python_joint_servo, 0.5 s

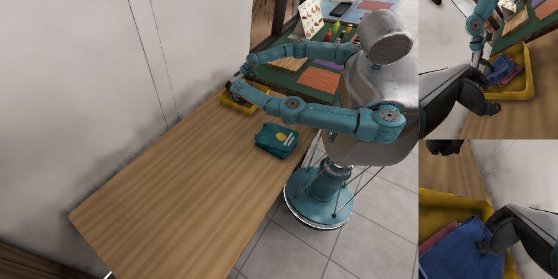R joints 86 41 -88 62 82 -42 4, 679 -293 861, 2 0 -100, 94 33 2, 41, tips 15 19 124, 21 75 126, 4 75 126. L joints 91 -9 -81 29 111 -54 -52, 623 -116 935, 4 -16 -99, -22 96 -17, 47, tips 15 -16 124, 21 -78 125, 4 -78 125. Torso joints 264. Base. Camera 493 878 1719, 21 -63 -75, -97 -25 -7
right.servo_j([1.507, 0.717, -1.536, 1.090, 1.430, -0.729, 0.061])
right.gripper.move(0.041)
right.move_thumb(0.015, 0.019, 0.124)
right.move_index(0.021, 0.075, 0.126)
right.move_middle(0.004, 0.075, 0.126)
left.servo_j([1.593, -0.154, -1.405, 0.510, 1.942, -0.950, -0.903])
left.gripper.move(0.047)
left.move_thumb(0.015, -0.016, 0.124)
left.move_index(0.021, -0.078, 0.125)
left.move_middle(0.004, -0.078, 0.125)
torso.move(0.264)
base.move(0.000, 0.000, 0.000)

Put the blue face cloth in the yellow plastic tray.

right.servo_j([1.509, 0.686, -1.503, 1.023, 1.514, -0.771, -0.083])
right.gripper.move(0.050)
right.move_thumb(0.015, 0.015, 0.124)
right.move_index(0.021, 0.079, 0.126)
right.move_middle(0.004, 0.080, 0.125)
left.servo_j([1.593, -0.153, -1.405, 0.511, 1.942, -0.950, -0.902])
left.move_middle(0.004, -0.078, 0.126)
